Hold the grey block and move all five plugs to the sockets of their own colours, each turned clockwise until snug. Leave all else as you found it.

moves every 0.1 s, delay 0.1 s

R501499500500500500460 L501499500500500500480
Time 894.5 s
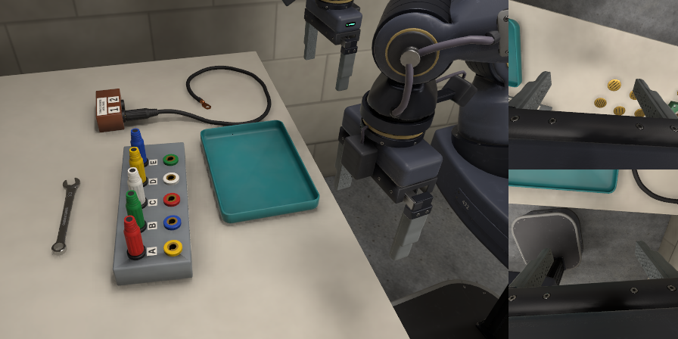C540 R537604444500600500462500592110e601503455 L537598347500600500538500408110e605510321

R498499497500500500460 L499500502502497501500
R494499493500501500460 L496501506505493502500
R488498487 L492501511510486503500
R482497481500502500460 L487502517515480504500
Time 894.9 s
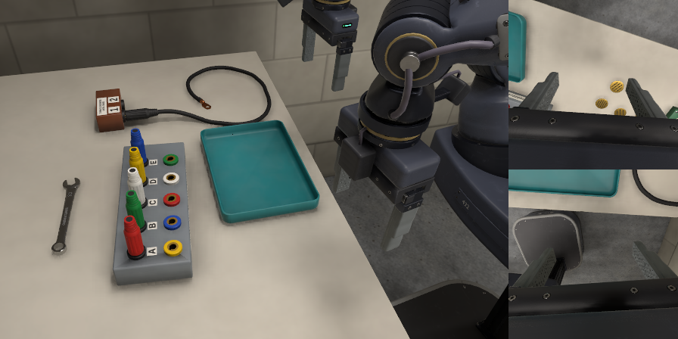C540 R535604443500600500462500593103e599503455 L536599348499600503543504410090e605510320

R479496478500503500460 L484502519517477505500
R479497477500503501466 L484502519517476506500
R479497477500502501500 L484501519517476506500
R479496478500502500500 L483501518517476506500
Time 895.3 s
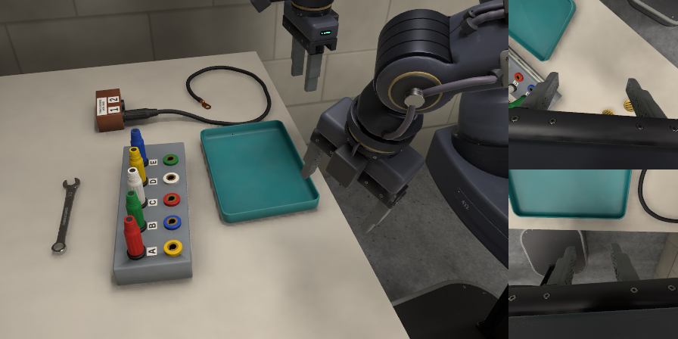C540 R525603432500600500466500594040e590504454 L528600358485595527572530437090e604511318

R478496478500503500500 L482501518517476506500
R478497477500503501500 L483501518517476506500
R479497478500503501500 L483501517517476506500
R478497477 L482501517518476506500
